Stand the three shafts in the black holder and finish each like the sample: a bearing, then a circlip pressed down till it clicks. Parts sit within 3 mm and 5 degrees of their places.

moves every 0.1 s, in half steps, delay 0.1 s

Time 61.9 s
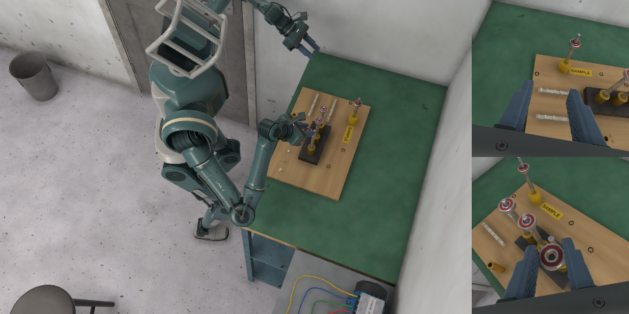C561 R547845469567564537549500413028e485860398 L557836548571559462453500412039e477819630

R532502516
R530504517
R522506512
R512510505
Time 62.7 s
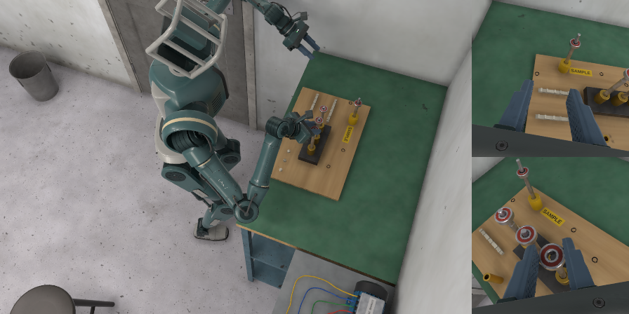C561 R553849473567564537549500413028e488861402 L557836548571559462453500412039e477819630

R499520498
R499512498
hold
hold
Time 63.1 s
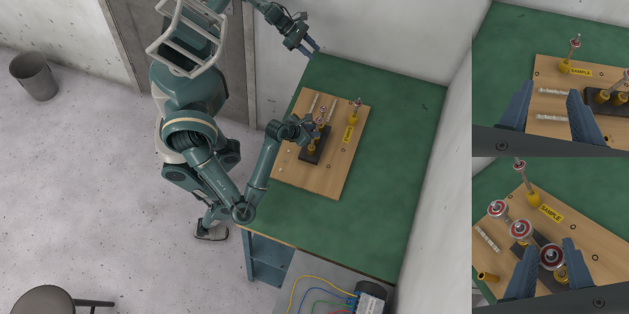C561 R553853473567564537549500413028e485863401 L557836548571559462453500412039e477819630

R500500500500500500511
hold
hold
hold
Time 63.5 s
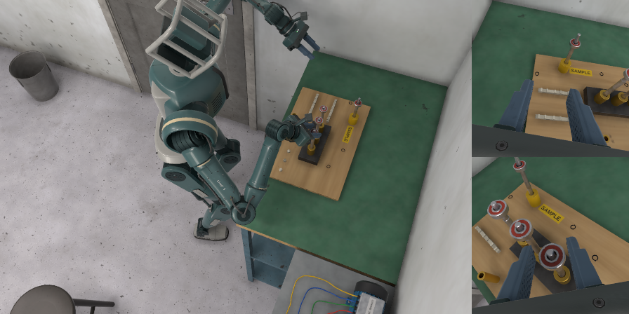C561 R553853473567564537549500413039e485863401 L557836548571559462453500412039e477819630

R498496501
R491482496
R485464492
R483460490496500507500
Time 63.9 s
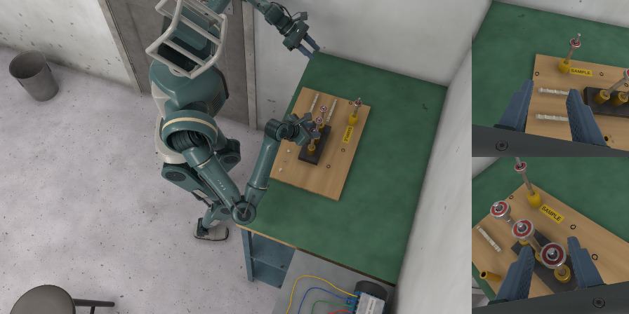C561 R552850472567564537549500413039e486862401 L557836548571559462453500412039e477819630

R485466492492500515500
R493486496485500527500
R500504500479500537500e563440517
R502510501475500543500e563422511
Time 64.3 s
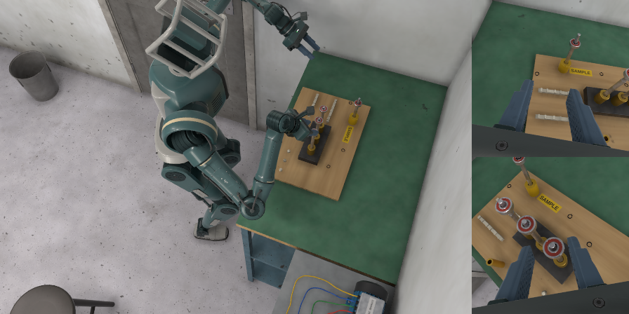C561 R550845471557576531549500413039e494856402 L557836548571559462453500412039e477819630

R502510499475500544500e558416513
R501510502475500544500e551420517
R501510502475498544500e544426525
R501508502477498542500e537434527
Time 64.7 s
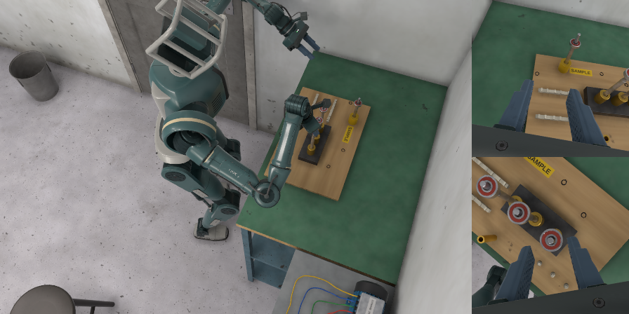C561 R550847471528595515549499413039e506839405 L557836548571559462453500412039e478819630

R500506500479500537500e531438529
R500504500483500530500e521456521
R500502500489500520500
hold
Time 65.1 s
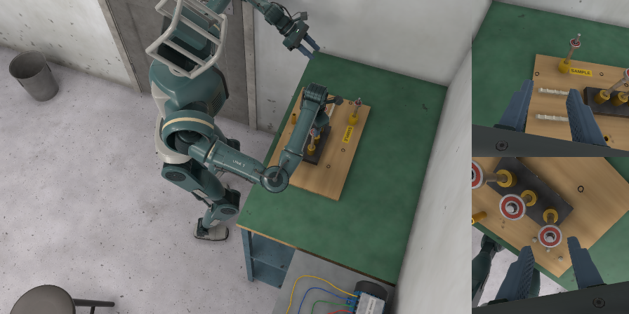C561 R550848471503600501549500413039e513826411 L557836548571559462453500412039e477819630

R500500500499500502500
hold
hold
R507506502500500500473e502488499
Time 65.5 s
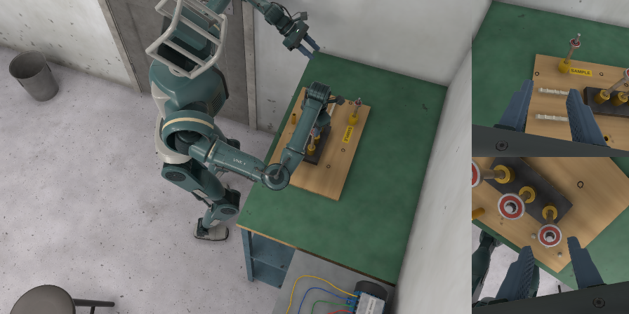C561 R550848471500600500549500413039e514825413 L557836548571559462453500412039e477819630

R510512506e501486498
R507518504e498492494
R502522501e495500491
R500524500e495500491
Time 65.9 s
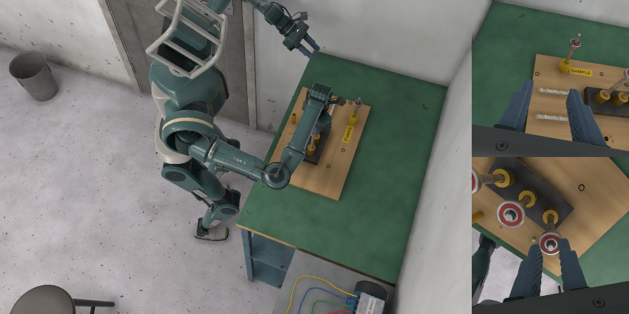C561 R552851472500600500549500413015e514823412 L557835548571559462453500412039e477819630

R500526500e495502491
R500526500e495498489
R500534500e495502491
R499542498e496506493
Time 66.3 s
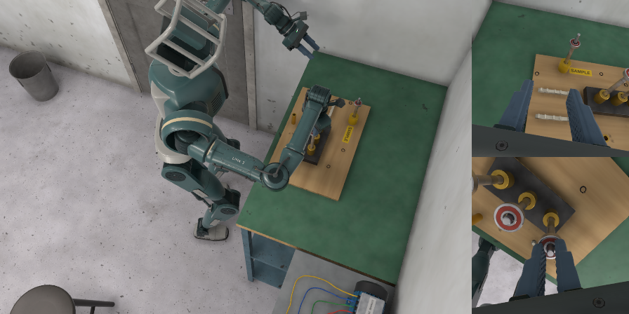C561 R552854472501600500549499413012e514822411 L557835548572559462453500412039e477819630

R499548498e496508493
R499550498e496506493
R499548498e496508495
R499540496
